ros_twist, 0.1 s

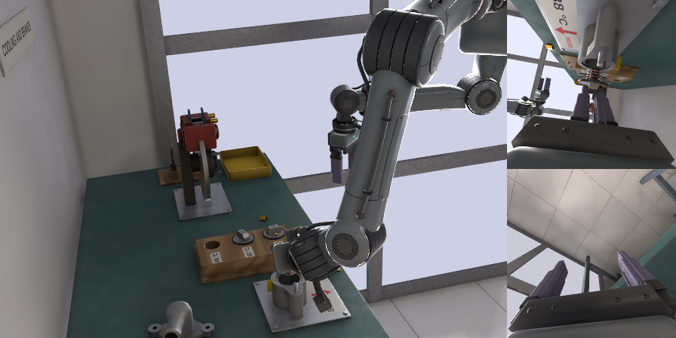R 391 30 70, 0 0 -100, 0 100 0, 94. L 270 545 123, 61 -60 -51, 70 72 0, 13. Base. Camera -227 1343 715, 53 -75 -40, -83 -55 -7

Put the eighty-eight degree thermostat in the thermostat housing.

right_twist: {linear: {x: 0.000, y: 0.000, z: 0.000}, angular: {x: 0.00, y: 0.00, z: 0.00}}
right_gripper: {position: 0.094}
left_twist: {linear: {x: -0.004, y: 0.000, z: -0.079}, angular: {x: 0.00, y: 0.00, z: 0.00}}
left_gripper: {position: 0.009}
cmd_vel: {linear: {x: 0.000, y: 0.000}, angular: {z: 0.00}}
